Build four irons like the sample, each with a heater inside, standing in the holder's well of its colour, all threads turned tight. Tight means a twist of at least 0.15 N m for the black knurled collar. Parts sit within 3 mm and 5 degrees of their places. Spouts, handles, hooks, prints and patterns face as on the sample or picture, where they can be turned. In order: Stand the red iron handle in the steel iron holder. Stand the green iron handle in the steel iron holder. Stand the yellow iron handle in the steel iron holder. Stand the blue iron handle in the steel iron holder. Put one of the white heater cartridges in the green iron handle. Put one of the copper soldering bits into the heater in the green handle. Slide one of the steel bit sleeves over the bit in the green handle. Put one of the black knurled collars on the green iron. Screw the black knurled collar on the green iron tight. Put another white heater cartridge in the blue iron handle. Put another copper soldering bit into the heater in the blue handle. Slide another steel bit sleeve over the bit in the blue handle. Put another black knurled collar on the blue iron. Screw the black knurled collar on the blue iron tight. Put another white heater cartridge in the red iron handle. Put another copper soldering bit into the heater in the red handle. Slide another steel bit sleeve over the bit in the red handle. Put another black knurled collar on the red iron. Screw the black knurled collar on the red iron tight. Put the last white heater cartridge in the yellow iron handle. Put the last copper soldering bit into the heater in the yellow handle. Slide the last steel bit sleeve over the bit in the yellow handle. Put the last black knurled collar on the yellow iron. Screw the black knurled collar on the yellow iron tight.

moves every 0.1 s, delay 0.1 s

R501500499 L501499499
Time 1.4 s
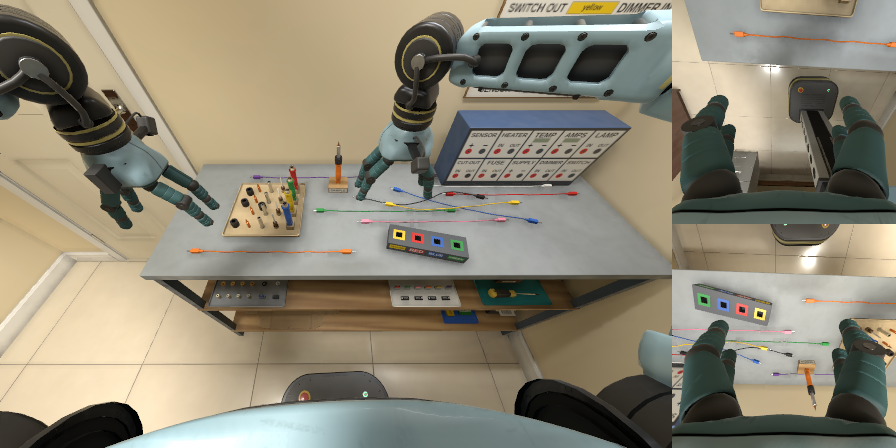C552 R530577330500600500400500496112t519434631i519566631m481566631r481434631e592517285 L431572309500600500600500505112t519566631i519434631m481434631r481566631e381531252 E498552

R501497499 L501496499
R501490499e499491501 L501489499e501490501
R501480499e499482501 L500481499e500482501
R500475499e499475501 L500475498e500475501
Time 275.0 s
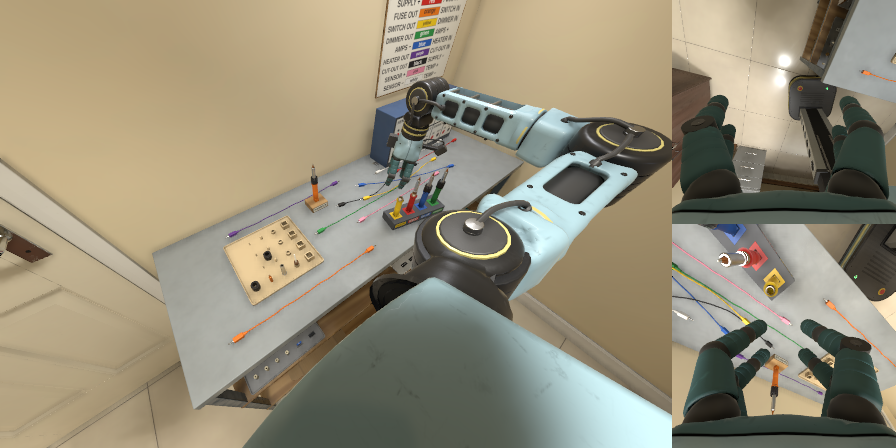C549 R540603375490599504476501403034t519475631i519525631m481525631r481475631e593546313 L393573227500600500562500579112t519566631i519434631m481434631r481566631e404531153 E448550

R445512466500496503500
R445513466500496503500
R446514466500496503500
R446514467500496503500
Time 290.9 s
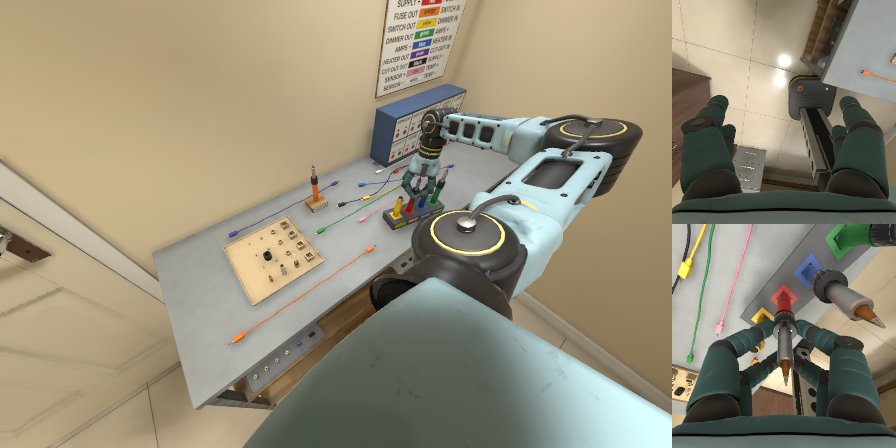C549 R565622383495599491587500451016t519485630i519517631m481505626r481495626e590546317 L393573227500600500562500579112t519566631i519434631m481434631r481566631e404531152 E448550

R494499505501561499500t500519492i500470485m500485492r500516491e502501497
R495499506501564499500t500518492i500471485r500515492e502500497
R496499507500564500500t500518492i500472486m500486492r500514492e501498498
R498499508500564500500t500517493i500473487m500487493r500513493e500498500
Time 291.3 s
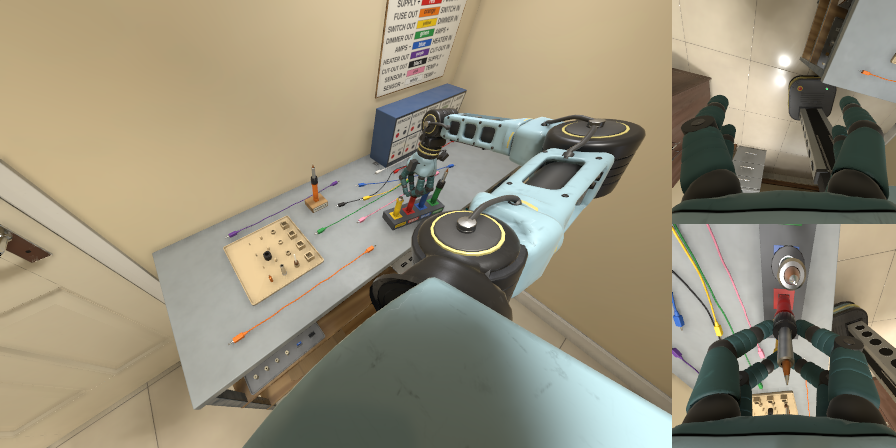C549 R562622385491600497528500404016t519485630i519517631m481505626r481495627e590546317 L393573227500600500562500579112t519566631i519434631m481434631r481566631e404531152 E448550

R500499508500564500500t500516494i500474488m500488494r500512494e500498500
R502499508501563500500
R504499506501554500500t500515494i500475489m500489495r500511495
R504499504500542500500i500476489m500490495r500510495
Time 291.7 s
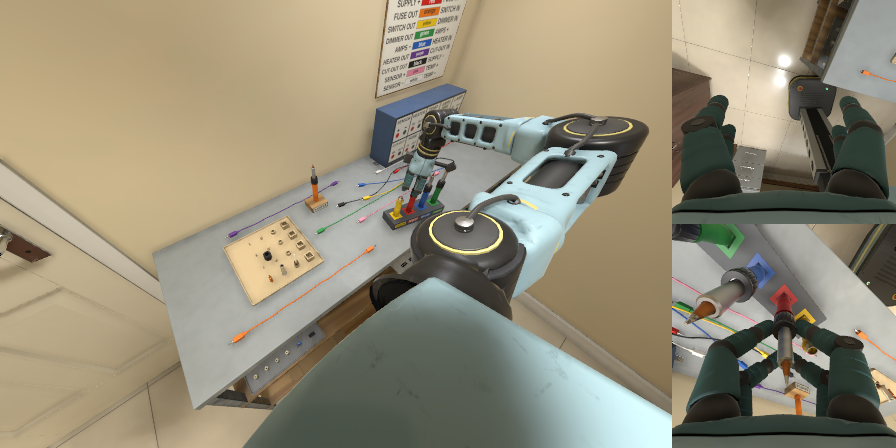C549 R563622389491600504453500412017t519484630i519517631m481506627r481494627e590545316 L393573227500600500562500579112t519566631i519434631m481434631r481566631e404531152 E448550

R502499502500526500500t500514494i500477490m500491495r500509495
Rt500514495i500478491m500492496r500509496
Rt500513495i500479491r500508496
hold
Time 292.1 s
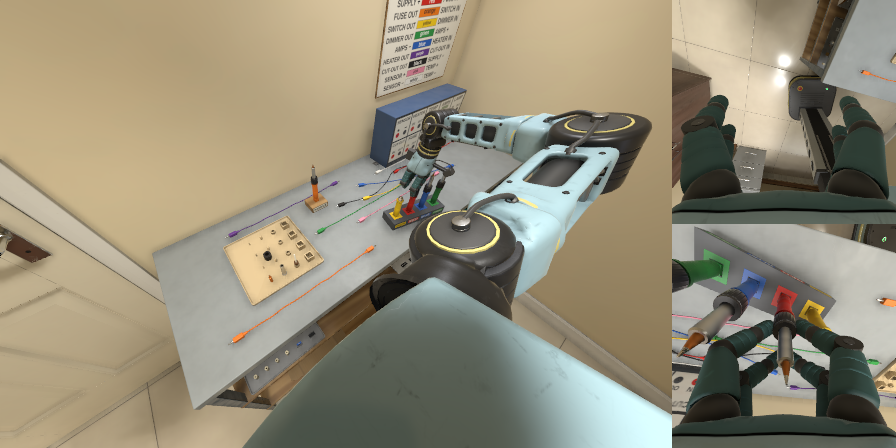C549 R563622390493600506435500424017t518484630i519517631m481506627r481494627e590545316 L393573227500600500562500579112t519566631i519434631m481434631r481566631e404531152 E448550

Ri500480492m500493497
Rt500509497i500484494m500495497r500505497
R500499499500499500500t500503499i500495498m500498499r500502499
R500499498500498500500t500499500i500501500m500501500r500499500
Rt500497500i500503500m500503500r500497500
R500499498500497500500t500495500i500505500m500505500r500495500
R499499497500487500500t500494500i500505500m500510502r500490502
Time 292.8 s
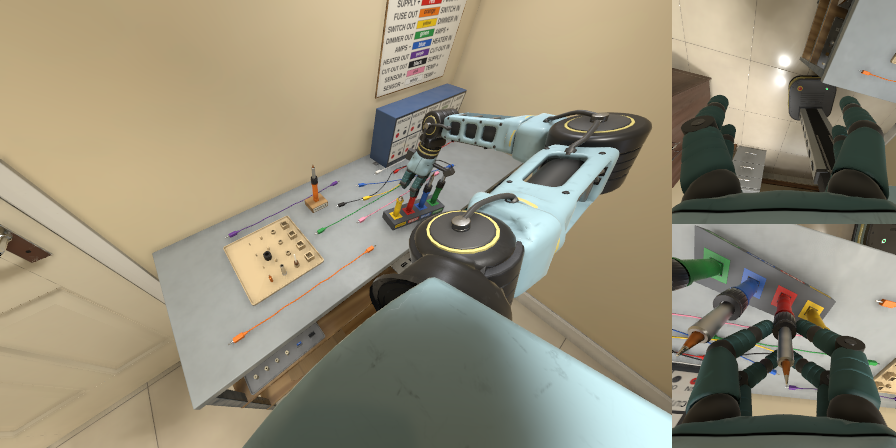C549 R563622390493600506436500423022t518481631i519520631m481508627r481492627e590545316 L393573227500600500562500579112t519566631i519434631m481434631r481566631e404531152 E448550

R498499496500475500500t500497500i500502500m500511503r500489503
R498499494500459500500m500510503r500490503e501505499
R498499492500447500500m500507502
R499499490500440500500r500496501
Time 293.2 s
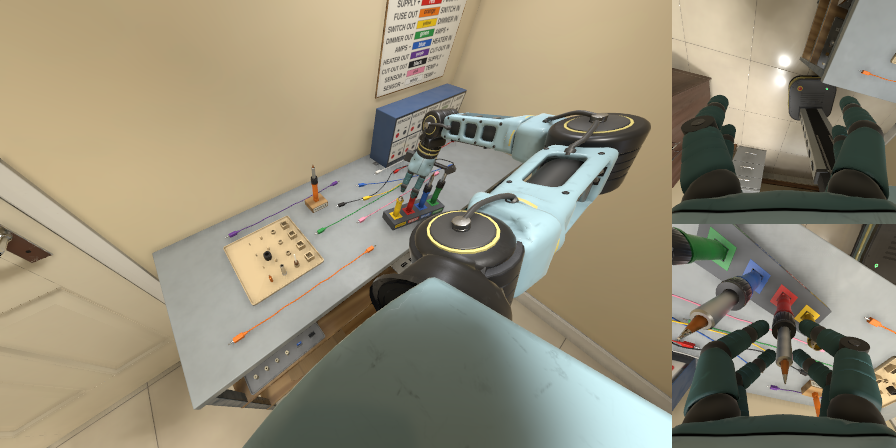C549 R563622388491600503467500406030t518477631i519523631m481519630r481481630e590546317 L393573227500600500562500579112t519566631i519434631m481434631r481566631e404531152 E448550

R500499489500438501500
R502499489500437501500
R503499490500437501500e500503500
R505499491500437500500e500506501
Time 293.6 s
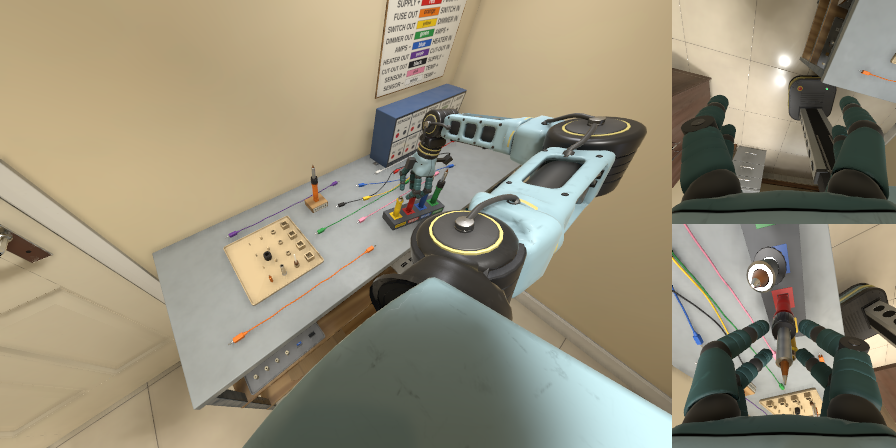C549 R563622385491599495543500410029t518477631i519523631m481522631r481478631e590546317 L393573227500600500562500579112t519566631i519434631m481434631r481566631e404531152 E448550

R506499493500439500500
R507499494500447500500
R506499496500458500500t500504500i500495500m500496500r500504500
R504499497500474500500
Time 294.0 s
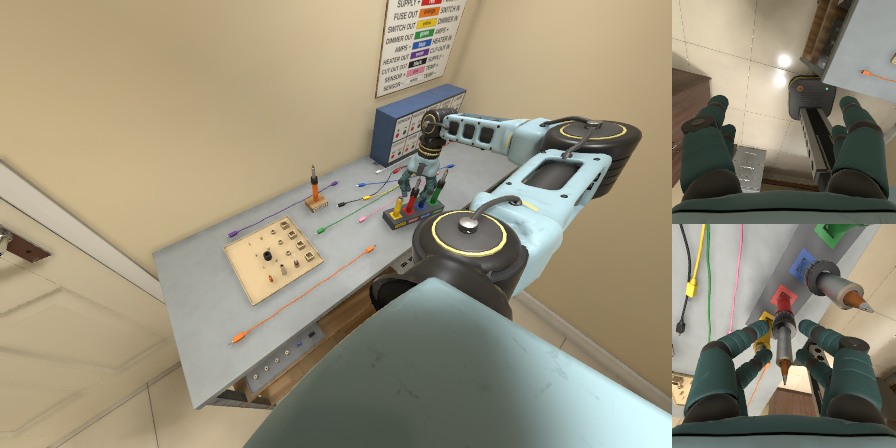C549 R565622382496599490592500461029t518478631i519523631m481522631r481478631e590547317 L393573227500600500562500579112t519566631i519434631m481434631r481566631e404531152 E448550

R502499498500487500500t500504500i500495500m500496500r500504500
Rt500504500i500495500m500496500r500504500
R500499499500501500500t500504499i500492498m500493498r500507498
R498499499500512500500t500515494i500476489m500478490r500522490
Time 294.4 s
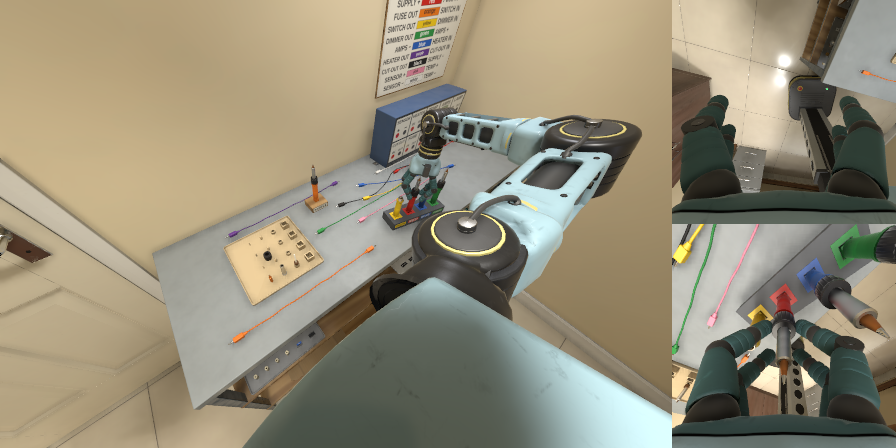C549 R566622382498599490597500477020t518482631i519518631m481517631r481483631e590547317 L393573227500600500562500579112t519566631i519434631m481434631r481566631e404531152 E448550

R496499500500526500500t500524487i500464477m500467479r500533479
R495499502501542500500t500524487i500464477m500472481r500528481
R494499504501554500500t500524489i500465479m500478486r500522486e501501499
R494499505501561500500t500523489e501500499
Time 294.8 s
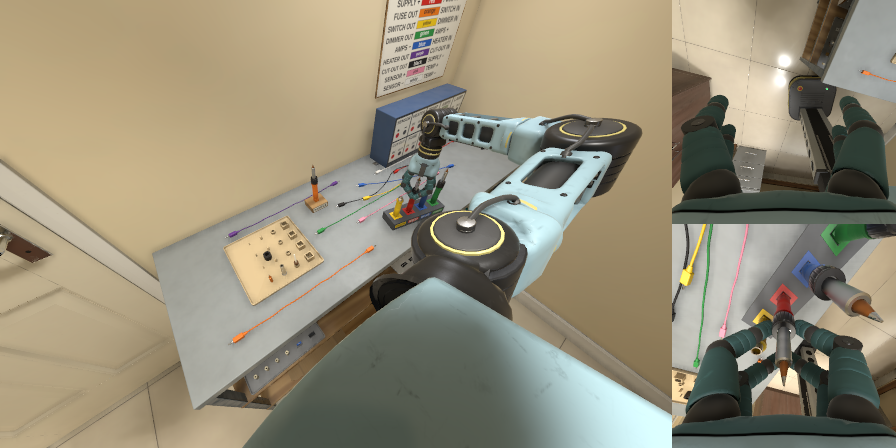C549 R564622383495599491583500444016t518484630i519516630m481505626r481495626e590546317 L393573227500600500562500579112t519566631i519434631m481434631r481566631e404531152 E448550

R495499506500563500500e501501499
R496499507500564500500e501498498
R498499508500564500500e501498498
R500499508500564500500t501522490i500466480m500479487r500521487e501498498
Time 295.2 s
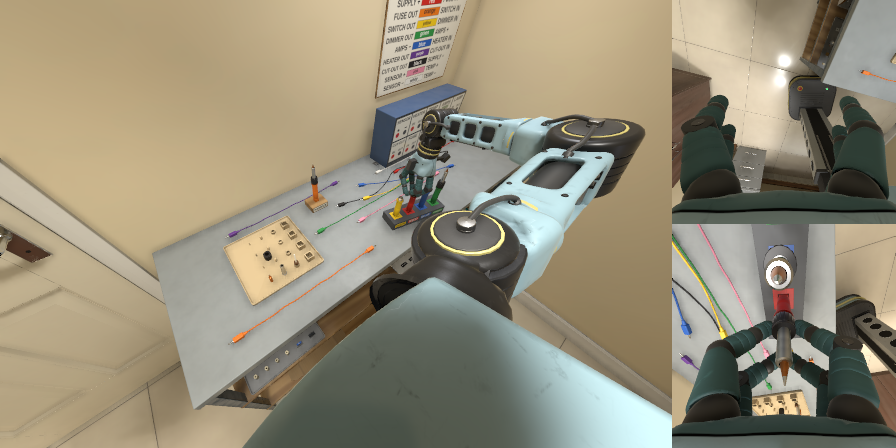C549 R562622386490600498518499402016t518484630i519516631m481505626r481495626e590546317 L393573227500600500562500579112t519566631i519434631m481434631r481566631e404531152 E448550

R503499508501563500500
R504499507501554500500i500467481m500480488r500520488
R504499504500542500500t500516493i500474487m500485491r500515491
R502499502500525500500t500506498i500491497m500495497r500505497
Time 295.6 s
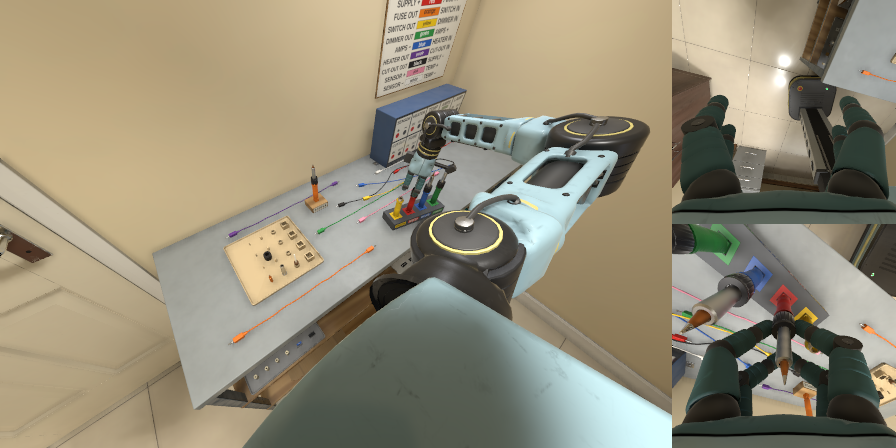C549 R563622389492600505448500415016t519484630i519516631m481505626r481495626e590545316 L393573227500600500562500579112t519566631i519434631m481434631r481566631e404531152 E448550

R501499500500510500500t500499500i500501500m500501500r500499500
Rt500497500i500503500m500503500r500497500
R500499498500497500500t500496500i500503500m500504500r500496500
R499499497500487500500
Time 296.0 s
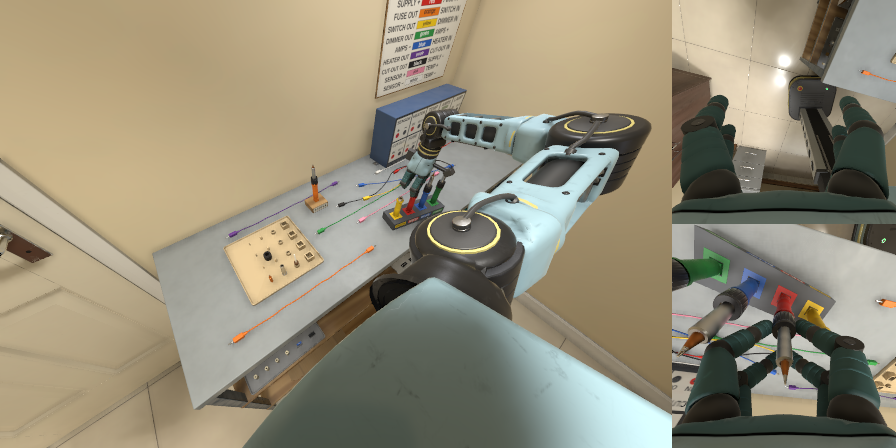C549 R564622390492600506436500423022t519481630i519519631m481508627r481492627e590545316 L393573227500600500562500579112t519566631i519434631m481434631r481566631e404531152 E448550

R498499496500475500500t500499500i500502500m500503501r500497501
R497499494500459500500i500502500m500508503r500492503e500503500
R498499491500447500500t500499501m500510503r500490503e501505499
R499499490500440500500m500509503r500490503e501506499
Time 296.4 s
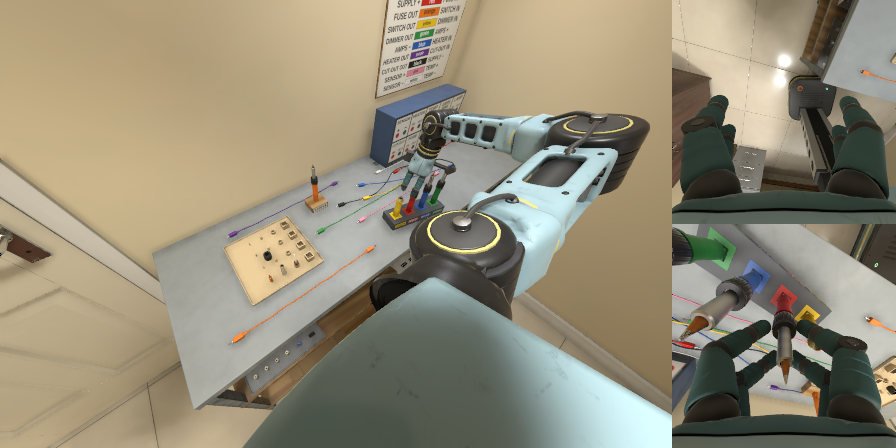C549 R563622388491600503467499406026t519479630i519521631m481513628r481487628e590546317 L393573227500600500562500579112t519566631i519434631m481434631r481566631e404531152 E448550

R500499489500438500500i500501500m500507502
R502499490500437500500r500496501
R503499490500437501500
R505499491500437501500
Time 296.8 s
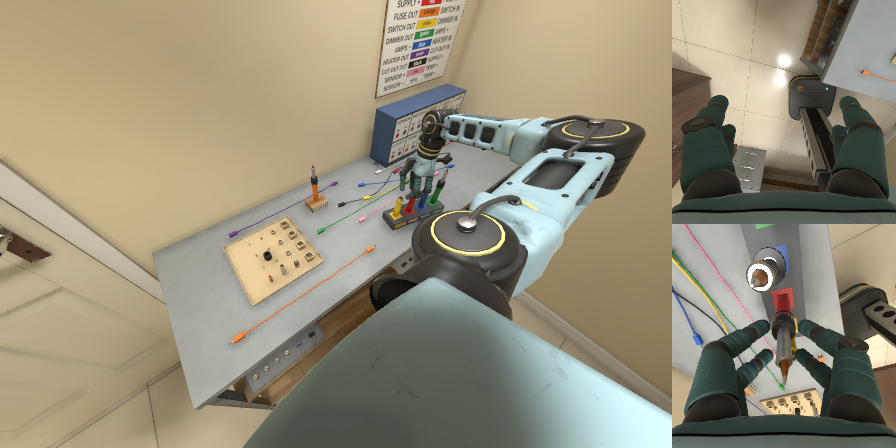C549 R563622385492600495543499410028t519478631i519522631m481521631r481479630e590547317 L393573227500600500562500579112t519566631i519434631m481434631r481566631e404531152 E448550

R506499492500439500500e500503500
R507499494500447500500
R506499496500458500500t500505500i500495500m500496500r500504500
R504499498500474500500
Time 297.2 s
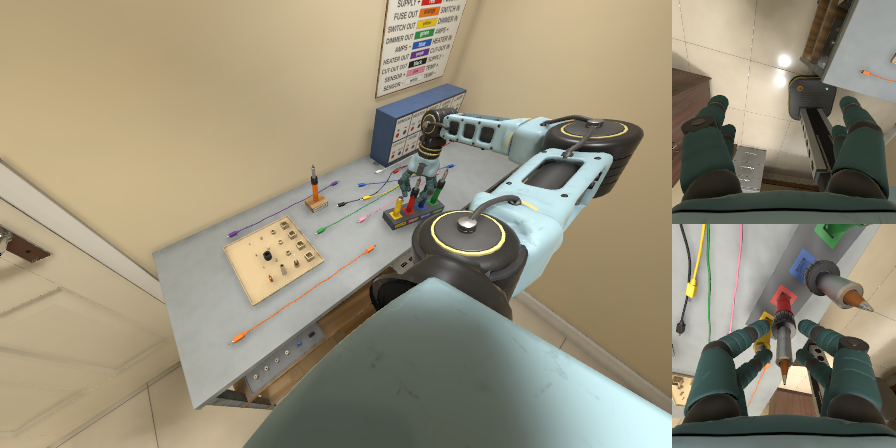C549 R565621382496599491592500461028t519478631i519522631m481522631r481478631e590547317 L393573227500600500562500579112t519566631i519434631m481434631r481566631e404531152 E448550

R502499498500487500500t500505500i500495500m500496500
Rt500501500i500498500m500496500r500504500
R500499499500501500500t500505498i500492497m500493498r500506498
R498499499500512500500t500516493i500475489m500478490r500522490
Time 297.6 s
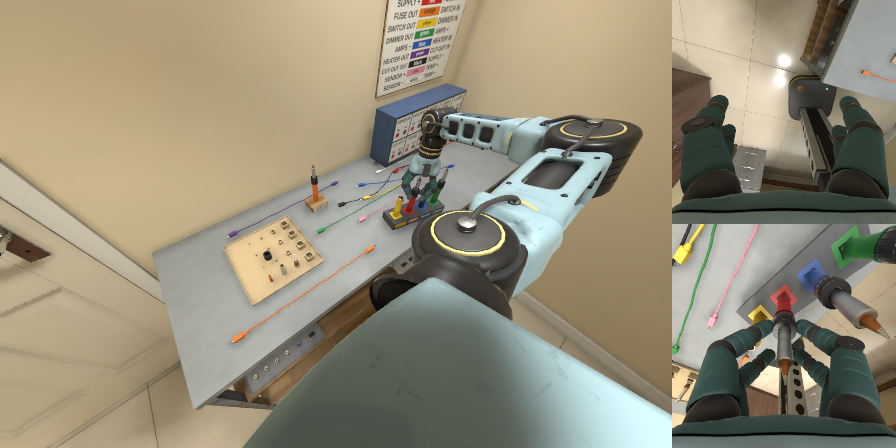C549 R566621382498599490597500477021t519482631i519519631m481517631r481483630e590547317 L393573227500600500562500579112t519566631i519434631m481434631r481566631e404531152 E448550

R496499500500525500500t500525487i500463478m500467479r500533480
R495499502500542500500t500525487i500463477m500471481
R494499504500554500500t500524488i500464478m500478486r500522486e501500498
R494499505501561500500t500523490i500465480m500480488r500520488e502502498
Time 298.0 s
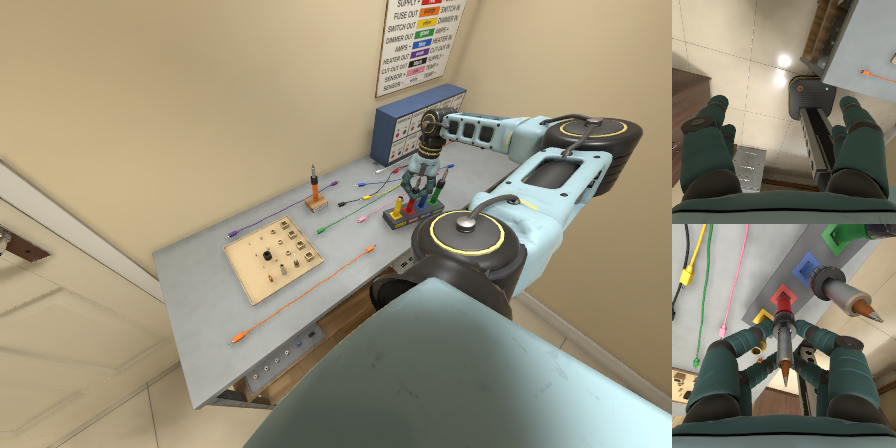C549 R564621383495599491583499444016t519484630i519517630m481505626r481495626e590546317 L393573227500600500562500579112t519566631i519434631m481434631r481566631e404531152 E448550

R495499506501564500500t500522490i500466481
R497499507501564500500m500481488r500519489
R498499508500564500500t500520491i500468483m500482490r500517490
R500499508500564500500i500469484m500483491r500516491
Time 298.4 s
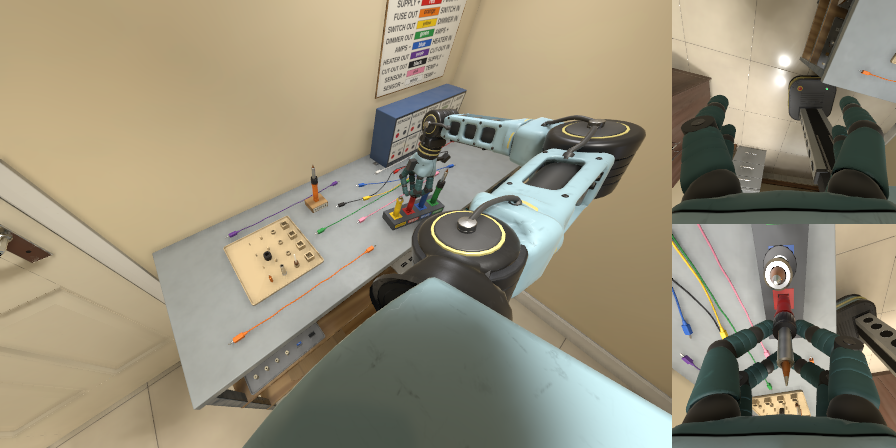C549 R562622386490600498518500402016t519484630i519517631m481505626r481495626e590546317 L393573227500600500562500579112t519566631i519434631m481434631r481566631e404531152 E448550

R502499508500563500500t500519492i500470485m500484491r500515492e500499500
R503499506500554500500t500518492i500471485m500485491r500514492
R503499504501543500500t500517493i500472486m500486492r500514492
R503499502501526500500i500473487m500487493r500513493
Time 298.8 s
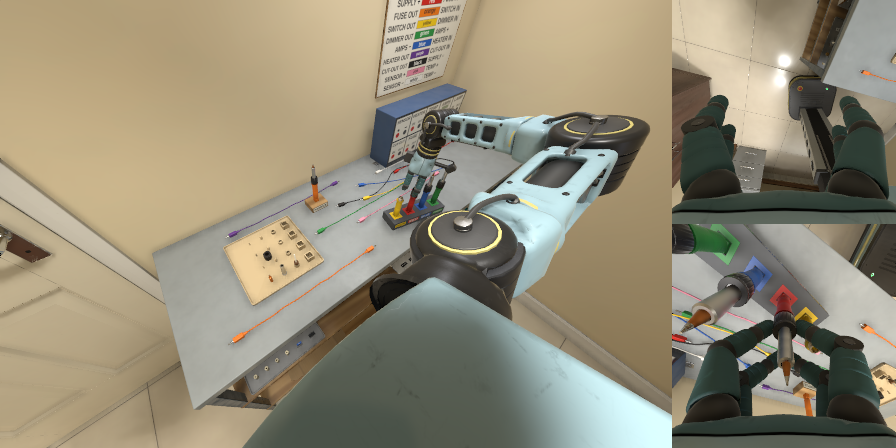C549 R563622389491600505448499415017t519484630i519517631m481505627r481494627e590545316 L393573227500600500562500579112t519566631i519434631m481434631r481566631e404531152 E448550

hold
Rt500516493m500488493r500512493
Rt500516494i500474488r500512494
hold
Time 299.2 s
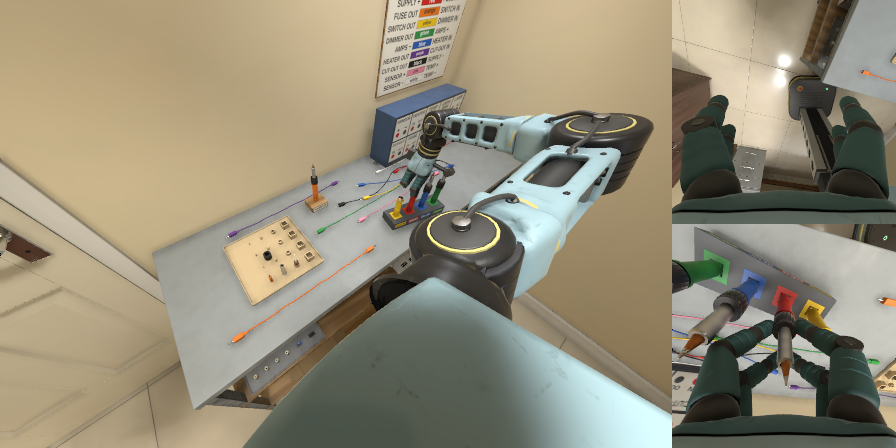C549 R564622390492599507435500424017t519484630i519517631m481505627r481494627e590545316 L393573227500600500562500579112t519566631i519434631m481434631r481566631e404531152 E448550

Rt500512496i500480492m500491496r500509496
R500499499500499500500t500504499i500493498m500497499r500503499
R500499499500498500500t500499500i500501500m500501500r500499500
R500499499500498500500t500497500i500503500m500503500r500497500
R500499498500497500500t500496500i500504500m500504500r500496500
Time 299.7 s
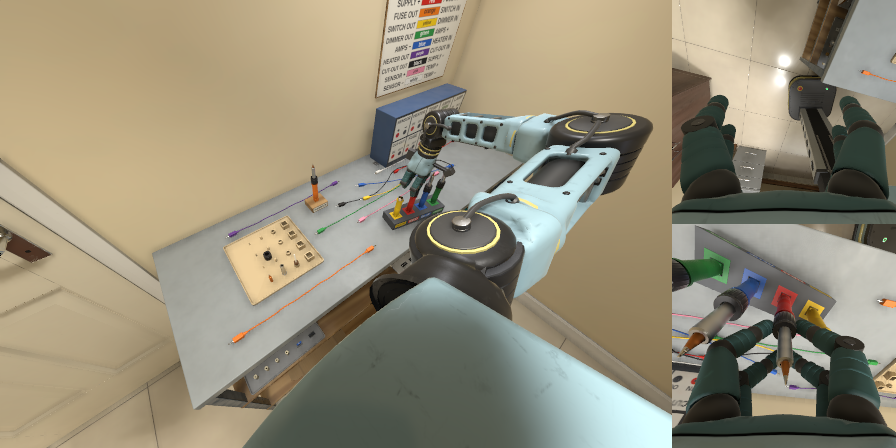C549 R564621390492600506436500423021t519482631i519519631m481507627r481492627e590545316 L393573227500600500562500579112t519566631i519434631m481434631r481566631e404531152 E448550

R499499497500488500500
R498499495500475500500t500499500m500507501r500494501
R497499493500459500500t500499500m500509502r500492502
R497499491500447500500t500499500m500510503r500491503e500504501
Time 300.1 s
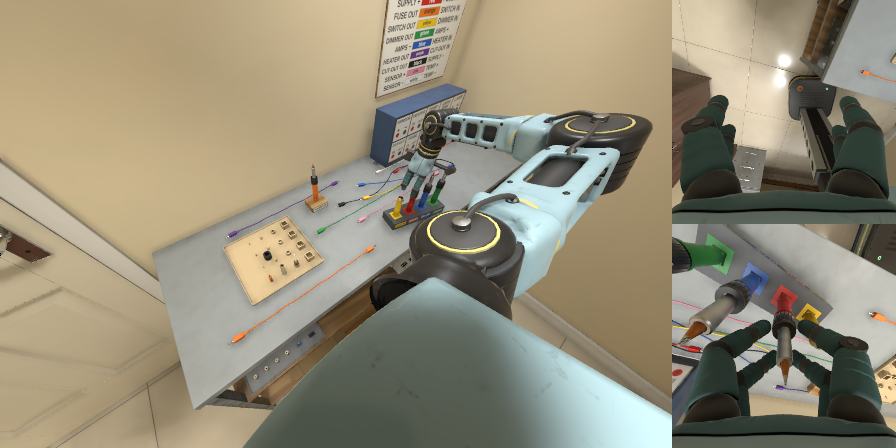C549 R563621388491600504459500409027t519479631i519522631m481514628r481487628e590545316 L393573227500600500562500579112t519566631i519434631m481434631r481566631e404531152 E448550

R498499490500440500500r500492502e500505501
R500499490500438500500t500499500m500505502r500494502e500506501
R502499490500437500500m500503501
R504499490500437500500
